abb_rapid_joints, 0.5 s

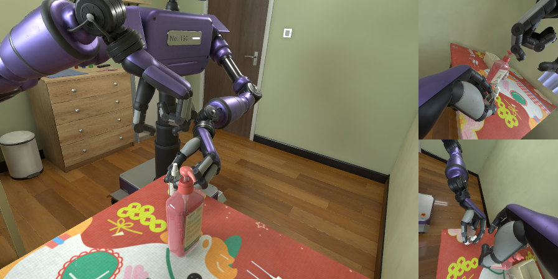R joints 20 75 7 115 99 -86 -26, 582 -583 257, -1 -7 -100, 60 79 -7, 25, tips 28 46 196, 29 118 198, 11 76 129, -17 70 115, -37 68 104. L joints 60 -12 -87 78 7 -39 126, 591 -541 75, -15 -87 -47, -99 16 3, 29, tips 26 -53 217, 42 -107 218, 11 -110 219, -18 -75 98, -39 -73 89. Torso joints 400. Camera 1062 -1044 553, -51 75 -42, 81 59 6
T_ROB_R: MoveAbsJ [20.0,75.0,7.1,114.9,98.9,-85.6,-25.9], vmax, fine, tool0;
T_ROB_R: g_MoveTo 25.2;
T_ROB_R: Set_thumb [28.4,45.7,195.5];
T_ROB_R: Set_index [28.7,118.3,197.9];
T_ROB_R: Set_middle [11.2,75.9,129.5];
T_ROB_R: Set_ring [-17.4,70.2,115.4];
T_ROB_R: Set_little [-37.4,68.4,104.1];
T_ROB_L: MoveAbsJ [60.0,-12.0,-87.4,78.4,7.4,-38.6,126.1], vmax, fine, tool0;
T_ROB_L: g_MoveTo 29.3;
T_ROB_L: Set_thumb [26.4,-53.1,217.5];
T_ROB_L: Set_index [41.9,-107.1,217.8];
T_ROB_L: Set_middle [10.8,-110.0,219.2];
T_ROB_L: Set_ring [-18.0,-75.1,98.4];
T_ROB_L: Set_little [-38.8,-73.0,89.3];
Set_torso [399.8];

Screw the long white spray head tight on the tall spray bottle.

T_ROB_R: MoveAbsJ [21.1,74.8,6.5,114.4,98.6,-87.2,-25.7], vmax, fine, tool0;
T_ROB_R: g_MoveTo 24.8;
T_ROB_R: Set_thumb [28.4,45.8,195.5];
T_ROB_R: Set_index [28.6,118.2,197.8];
T_ROB_R: Set_middle [11.2,76.0,129.7];
T_ROB_R: Set_ring [-17.6,69.9,114.7];
T_ROB_R: Set_little [-37.1,68.4,104.3];
T_ROB_L: MoveAbsJ [60.5,-12.1,-87.8,78.6,7.7,-39.4,126.2], vmax, fine, tool0;
T_ROB_L: g_MoveTo 14.6;
T_ROB_L: Set_thumb [28.9,-80.5,209.4];
T_ROB_L: Set_index [40.2,-96.2,214.7];
T_ROB_L: Set_middle [10.1,-96.6,213.9];
T_ROB_L: Set_ring [-18.4,-75.6,97.8];
T_ROB_L: Set_little [-38.0,-72.4,89.8];
